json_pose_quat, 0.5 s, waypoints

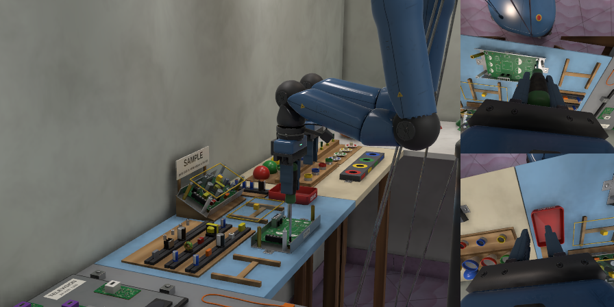R 423 -230 124, 0 0 -100, -10 100 0, 32. L 296 178 162, 0 0 -100, -4 100 0, 31. Base. Camera -392 1637 650, 49 -84 -24, -86 -50 -1
{"right": {"position": [0.423, -0.230, 0.124], "rotation": [0.000, 0.048, -0.999, 0.001], "gripper": 0.032}, "left": {"position": [0.296, 0.178, 0.162], "rotation": [0.002, 0.020, -1.000, -0.001], "gripper": 0.031}, "base": [0.000, 0.000, 0.000]}

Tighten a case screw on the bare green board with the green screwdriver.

{"right": {"position": [0.422, -0.230, 0.125]}, "left": {"position": [0.297, 0.175, 0.162], "rotation": [0.002, -0.464, -0.886, 0.001], "gripper": 0.000}}
